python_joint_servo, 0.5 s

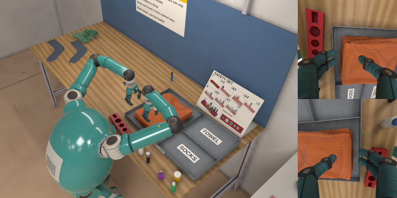R joints 122 59 -78 116 -78 86 84, 434 -83 188, 13 1 -99, -99 0 -13, 49, tips 0 -34 146, 12 33 147, -12 33 147. L joints 117 62 -73 117 -80 90 83, 436 106 191, 14 0 -99, 99 1 14, 49, tips 0 34 146, 12 -33 147, -12 -33 147. Torso joints 426. Base. Camera -350 -1054 1488, 45 58 -68, 78 -62 -1
right.servo_j([2.123, 1.034, -1.358, 2.023, -1.361, 1.505, 1.459])
right.gripper.move(0.049)
right.move_thumb(0.000, -0.034, 0.146)
right.move_index(0.012, 0.033, 0.147)
right.move_middle(-0.012, 0.033, 0.147)
left.servo_j([2.048, 1.083, -1.269, 2.050, -1.393, 1.578, 1.442])
left.gripper.move(0.049)
left.move_thumb(0.000, 0.034, 0.146)
left.move_index(0.012, -0.033, 0.147)
left.move_middle(-0.012, -0.033, 0.147)
torso.move(0.426)
base.move(0.000, 0.000, 0.000)

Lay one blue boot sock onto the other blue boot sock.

right.servo_j([2.123, 1.033, -1.358, 2.023, -1.361, 1.505, 1.459])
right.gripper.move(0.050)
left.servo_j([2.048, 1.085, -1.269, 2.051, -1.393, 1.577, 1.441])
left.gripper.move(0.050)
base.move(-0.004, 0.027, -0.004)
